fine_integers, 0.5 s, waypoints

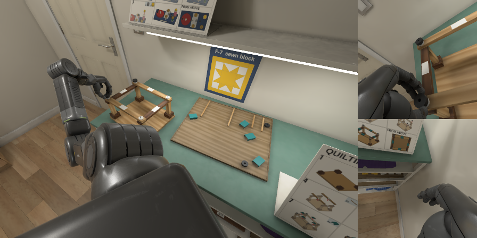R 277 -376 204, -25 4 -97, 95 -16 -26, 96, tips 15 -12 123, 21 106 124, 4 106 125, -13 107 122, -28 104 102. L -20 781 172, 5 4 -100, -73 -69 -6, 20, tips 16 -30 124, 25 -65 126, 6 -65 125, -10 -40 61, -21 -39 55. Base. Head 62 46. Camera 27 72 618, 33 61 -72, 88 -47 0
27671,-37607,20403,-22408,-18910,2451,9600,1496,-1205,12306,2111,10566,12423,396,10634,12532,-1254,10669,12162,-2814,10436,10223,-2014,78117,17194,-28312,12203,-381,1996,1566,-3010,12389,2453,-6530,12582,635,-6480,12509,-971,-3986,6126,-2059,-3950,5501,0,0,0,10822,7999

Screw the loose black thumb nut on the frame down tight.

27706,-37553,20422,-22433,-18924,2468,9600,1492,-1201,12307,2112,10562,12425,393,10631,12533,-1256,10666,12164,-2816,10434,10224,-2096,78387,17194,-20482,23218,-874,516,1643,-4414,11941,2288,-5576,12343,616,-5802,12281,-969,-4033,5772,-2083,-4004,5271,-2,6,4,10873,7991
